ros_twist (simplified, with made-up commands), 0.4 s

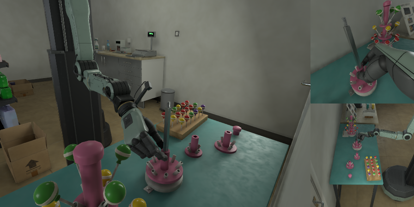R 691 64 94, 49 52 -70, 74 -67 2, 10, tips 20 35 148, 21 75 150, 8 54 76, -14 52 68. Base. Camera 1042 -219 418, -77 54 -35, 57 82 3

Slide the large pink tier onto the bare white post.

twist: {linear: {x: 0.002, y: -0.001, z: -0.002}, angular: {x: 0.00, y: -0.01, z: 0.00}}
gripper: {position: 0.012}
thumb: {thumb_x: -0.004, thumb_y: -0.040, thumb_z: 0.010}
index: {index_x: -0.005, index_y: 0.039, index_z: 0.012}
middle: {middle_x: 0.000, middle_y: 0.000, middle_z: 0.000}
ring: {ring_x: 0.000, ring_y: 0.000, ring_z: 0.000}
cmd_vel: {linear: {x: 0.000, y: 0.000}, angular: {z: 0.000}}
